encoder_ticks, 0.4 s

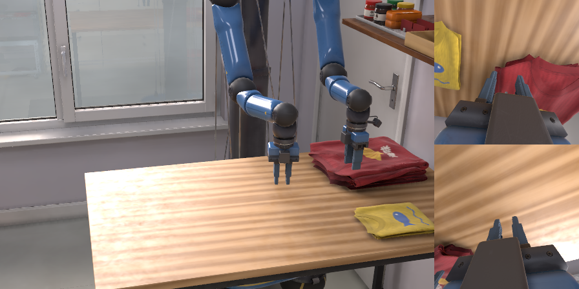R joints 2 25 76 0 -101 22, 585 -234 94, 0 1 -100, -41 -91 -1, 25. L joints -19 30 69 0 -99 -78, 585 38 105, 0 0 -100, -99 12 0, 42. Torso joints 765. Base. Camera 2070 -1130 944, -84 38 -39, 41 91 1
2075,2331,2910,2053,903,2296,25,1828,2394,2829,2050,921,1163,42,765,0,0,2048

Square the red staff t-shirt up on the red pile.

2075,2331,2909,2053,903,2296,25,1827,2396,2821,2050,928,1158,42,765,0,0,2048
